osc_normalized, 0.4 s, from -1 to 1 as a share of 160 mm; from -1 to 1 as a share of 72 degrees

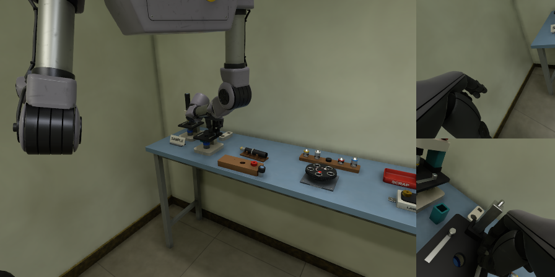R 380 -375 102, 2 -6 -100, 32 -95 6, 1, tips 14 40 123, 21 49 123, 5 62 126, -12 43 56, -28 40 51. L 331 301 256, 1 -1 -100, -99 14 -1, 96, tips 15 12 123, 26 -105 124, 5 -106 125, -16 -106 122, -40 -102 103. Base. Camera -614 328 561, 77 -52 -37, -57 -82 -4

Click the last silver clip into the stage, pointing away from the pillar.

[0.000, 0.000, 0.000, 0.000, 0.000, 0.000, 0.47, 0.006, -0.074, 0.010, 0.014, 0.114, 0.014, 0.000, 0.047, -0.003, 0.000, -0.020, 0.047, -0.002, -0.003, 0.030, 0.000, 0.000, 0.000, 0.000, 0.000, 0.000, -1.00, 0.000, 0.000, 0.000, 0.000, 0.000, 0.000, 0.000, 0.000, 0.000, 0.000, 0.000, 0.000, 0.000, 0.000, 0.000, 0.000, 0.000, 0.000]
